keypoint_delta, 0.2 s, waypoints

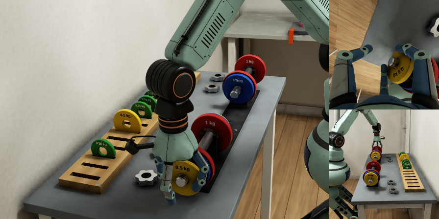R -5 560 798, 1 100 0, 37 0 93, 60, tips 0 -38 147, 34 18 146, -33 18 146. Base. Camera 635, -3 42 91, 100 6 0

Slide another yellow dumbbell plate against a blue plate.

R511502527496499494500501502t500499500i500502500m500501500 B500500500
